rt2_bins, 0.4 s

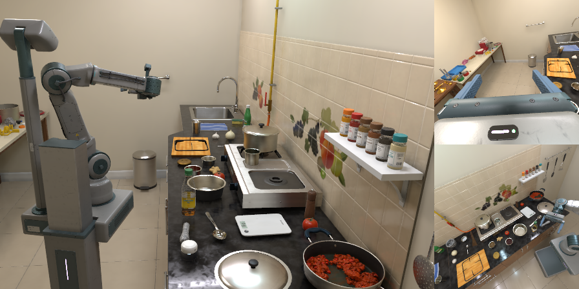R 316 -104 557, 78 59 -22, 58 -81 -12, 110. Base. Camera -1299 -690 861, 94 12 -31, 14 -99 3

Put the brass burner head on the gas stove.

0 128 128 128 128 128 128 0 227 133 150
